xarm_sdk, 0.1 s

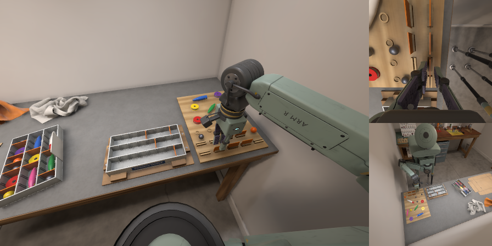R 483 -214 861, 0 0 -100, -100 0 0, 16. Base. Head -14 46. Camera 234 -19 1261, 67 -17 -72, -24 -97 0
arm.set_servo_cartesian([482.7, -214.1, 860.9, -179.9, -0.1, -89.7])
arm.set_gripper_position(114)
base.move(0.0, 0.0, 0.0)
head.move(-14.1, 46.0)

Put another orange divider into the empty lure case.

arm.set_servo_cartesian([483.7, -214.4, 852.6, -179.9, -0.1, -89.7])
base.move(-0.1, 0.1, 0.0)
head.move(-14.0, 46.0)
